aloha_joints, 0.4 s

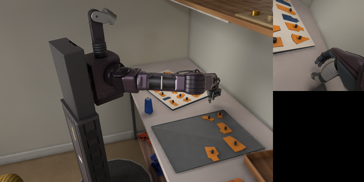R joints 97 55 -118 89 84 -31 16, 573 -243 56, 0 1 -100, 91 41 1, 24, tips 12 21 105, 20 58 106, 5 58 105, -8 33 55, -18 33 50. Torso joints 572. Base. Camera -346 -1002 782, 43 76 -49, 84 -53 -8
[1.687, 0.956, -2.059, 1.558, 1.474, -0.538, 0.271, 0.30, 0.012, 0.021, 0.105, 0.020, 0.058, 0.106, 0.005, 0.058, 0.105, -0.008, 0.033, 0.055, -0.018, 0.033, 0.050, 0.572, 0.000, 0.000, 0.000]

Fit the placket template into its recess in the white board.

[1.738, 1.098, -2.121, 1.546, 1.518, -0.533, 0.212, 0.30, 0.012, 0.021, 0.105, 0.020, 0.058, 0.105, 0.005, 0.058, 0.105, -0.008, 0.034, 0.054, -0.018, 0.033, 0.050, 0.566, 0.000, 0.000, 0.000]
